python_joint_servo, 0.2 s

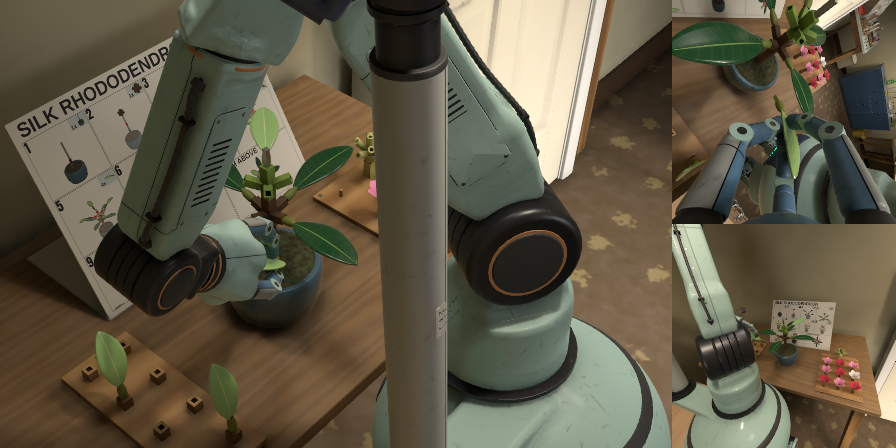R joints -55 20 134 -42 70 -134, 237 97 223, 18 -75 -63, -79 -49 37, 0, tips 0 -5 146, 9 6 146, -6 3 146. Torso joints 309. Base. Camera -371 667 1016, 49 -56 -66, -75 -66 0
arm.servo_j([-0.955, 0.353, 2.336, -0.728, 1.221, -2.331])
arm.gripper.move(0.000)
arm.move_thumb(0.000, -0.005, 0.146)
arm.move_index(0.009, 0.006, 0.146)
arm.move_middle(-0.006, 0.003, 0.146)
torso.move(0.309)
base.move(0.000, 0.000, 0.000)

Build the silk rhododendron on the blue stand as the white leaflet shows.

arm.servo_j([-1.029, 0.431, 2.381, -0.886, 1.367, -2.326])
arm.gripper.move(0.023)
arm.move_thumb(0.000, 0.016, 0.132)
arm.move_index(-0.018, -0.010, 0.125)
arm.move_middle(0.019, -0.011, 0.125)
